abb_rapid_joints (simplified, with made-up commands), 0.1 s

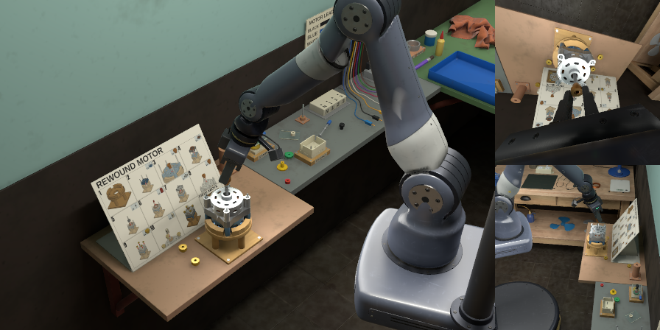R joints 10 33 103 13 25 -25, 520 -60 211, 35 3 -93, -8 100 0, 21. Torso joints 496. Base. Camera 54 1064 1189, 27 -74 -62, -94 -34 -1
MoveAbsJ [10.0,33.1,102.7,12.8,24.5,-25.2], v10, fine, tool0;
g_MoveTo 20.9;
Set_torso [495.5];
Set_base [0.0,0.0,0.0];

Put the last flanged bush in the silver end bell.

MoveAbsJ [10.0,33.3,102.8,12.9,24.3,-25.4], v10, fine, tool0;
g_MoveTo 10.5;
Set_base [0.0,0.1,0.0];
